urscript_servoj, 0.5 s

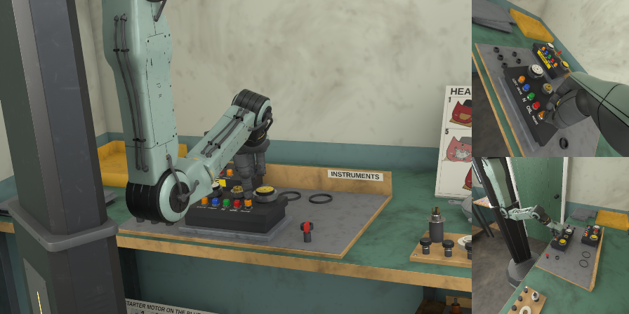R joints -25 -7 117 22 -79 -35, 408 256 124, 0 0 -100, 47 88 0, 0, tips 20 45 148, 22 71 150, 8 53 90, -13 49 80. Torso joints 815. Base. Camera -476 -1279 747, 47 83 -29, 85 -51 -9
servoj([-0.4440, -0.1293, 2.0502, 0.3767, -1.3868, -0.6049])
rq_move(255)
set_thumb([0.020, 0.045, 0.148])
set_index([0.022, 0.071, 0.150])
set_middle([0.008, 0.053, 0.090])
set_ring([-0.013, 0.049, 0.080])
set_torso([0.815])
set_base([0.000, 0.000, 0.0000])

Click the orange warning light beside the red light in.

servoj([-0.4442, -0.1365, 2.0148, 0.3798, -1.3481, -0.6204])
rq_move(254)
set_thumb([0.020, 0.052, 0.147])
set_index([0.022, 0.068, 0.149])
set_middle([0.008, 0.053, 0.088])
set_ring([-0.013, 0.049, 0.078])
